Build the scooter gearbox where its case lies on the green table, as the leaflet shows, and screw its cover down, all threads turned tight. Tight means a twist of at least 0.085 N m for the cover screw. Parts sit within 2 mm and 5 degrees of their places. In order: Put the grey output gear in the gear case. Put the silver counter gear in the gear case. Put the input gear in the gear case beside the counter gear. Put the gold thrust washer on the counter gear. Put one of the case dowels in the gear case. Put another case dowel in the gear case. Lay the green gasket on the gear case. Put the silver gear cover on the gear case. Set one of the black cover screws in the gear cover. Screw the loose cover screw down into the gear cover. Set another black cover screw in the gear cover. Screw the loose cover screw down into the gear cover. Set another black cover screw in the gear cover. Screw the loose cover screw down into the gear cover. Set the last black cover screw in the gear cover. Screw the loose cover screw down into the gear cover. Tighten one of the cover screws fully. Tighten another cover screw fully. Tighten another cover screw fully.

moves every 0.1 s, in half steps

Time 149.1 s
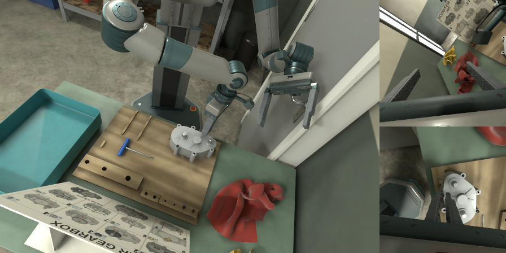C553 R547673373491599490444487418015e471584386 L593623350473536411442568545128e623650477

R498498502515344516500
R498498502515342516500
R498498502515342516500
R498498500515342514500
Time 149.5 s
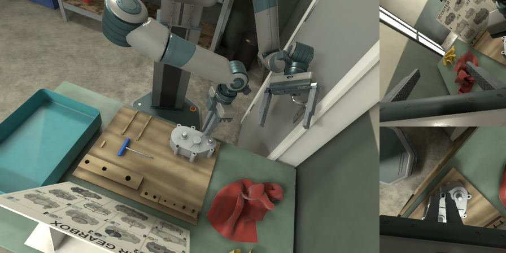C553 R547673373491599490537495407015e472579385 L593623350473536411442568545128e623650477

R498498500515342514500
R498498502515342514500
R498498502515342516500
R498498502515346516500
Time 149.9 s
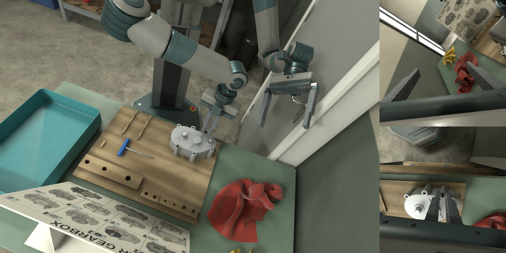C553 R547673373491599490595505469015e473575384 L593623350473536411442568545128e623650477

R496498503513348516500
R498496500513350514500
R498496502513352514500
R498498502510386510500
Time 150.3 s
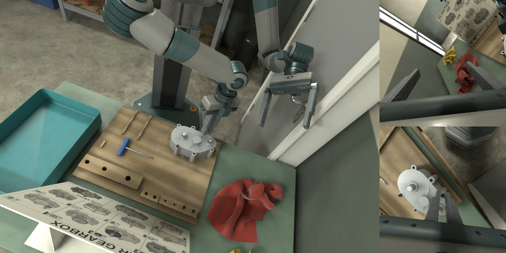C553 R547673373491599490586513549015e475572384 L593623350473536411442568545128e623650477

R498498502507430507500
hold
hold
hold
